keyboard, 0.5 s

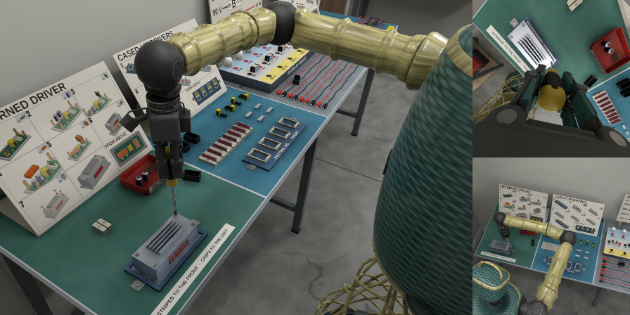R -128 514 614, 0 100 0, -10 0 100, 31. Base. Camera 726, 2 62 78, 100 -3 0

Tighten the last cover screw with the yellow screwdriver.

> a4 e55 x5
